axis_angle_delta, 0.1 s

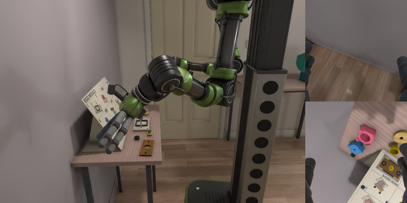R 490 -281 989, 60 -9 -79, -52 70 -48, 126, tips 0 -75 146, 12 74 147, -12 74 147. L 456 610 1085, 56 56 -61, 48 -82 -30, 126, tips 0 75 145, 12 -74 147, -12 -74 147. Camera 243 1057 1362, 16 -92 -35, -99 -16 -4

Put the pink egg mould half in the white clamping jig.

right position: -1.0 0.0 -1.1; rotation: 0.46 0.67 -0.58 3.5
left position: 0.0 0.0 0.0; rotation: 0.46 -0.87 -0.20 0.1
